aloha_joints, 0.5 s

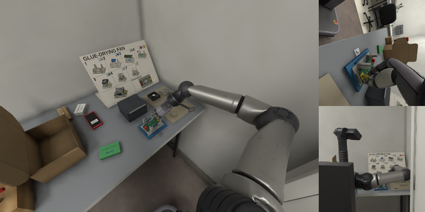R joints 121 75 54 102 -44 -57 -104, 480 -218 48, 45 12 -89, -26 97 0, 1, tips 13 30 105, 13 49 106, 5 37 56, -8 35 51. Torso joints 636. Base. Head -27 44. Camera 123 -40 512, 64 -33 -70, -46 -89 0
[2.110, 1.304, 0.949, 1.780, -0.769, -0.994, -1.821, 0.01, 0.013, 0.030, 0.105, 0.013, 0.049, 0.106, 0.005, 0.037, 0.056, -0.008, 0.035, 0.051, 0.636, 0.000, 0.000, 0.000, -0.477, 0.770]

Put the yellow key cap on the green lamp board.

[2.094, 1.304, 0.941, 1.782, -0.768, -0.975, -1.837, 0.00, 0.014, 0.037, 0.104, 0.014, 0.042, 0.104, 0.005, 0.037, 0.056, -0.008, 0.035, 0.051, 0.636, 0.000, 0.000, 0.001, -0.477, 0.770]
